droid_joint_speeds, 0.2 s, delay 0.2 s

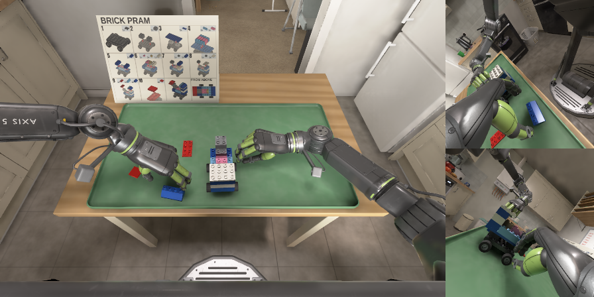R joints 34 37 -50 78 134 -62 -96, 433 -60 53, -3 70 -72, -3 72 70, 12, tips 15 33 125, 23 60 125, 6 60 125, -10 40 66, -21 39 59. L joints 102 54 -127 118 -59 38 117, 340 149 92, 0 0 -100, 19 98 0, 80, tips 15 0 124, 23 -94 125, 6 -95 125, -10 -40 66, -21 -39 59. Torso joints 456. Base. Head 0 55. Camera 95 2 594, 57 0 -82, 0 -100 0

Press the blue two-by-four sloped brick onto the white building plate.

[0.04, 0.02, -0.07, -0.01, 0.06, 0.02, -0.04, 0.88, 0.000, 0.000, 0.000, 0.000, 0.000, 0.000, 0.000, 0.000, 0.000, 0.000, 0.000, 0.000, 0.000, 0.000, 0.000, -0.05, -0.01, 0.03, -0.02, -0.02, 0.00, 0.00, 0.16, 0.000, 0.000, 0.000, 0.000, 0.000, 0.000, 0.000, 0.000, 0.000, 0.000, 0.000, 0.000, 0.000, 0.000, 0.000, 0.000, 0.000, 0.000, 0.00, 0.00, 0.00]
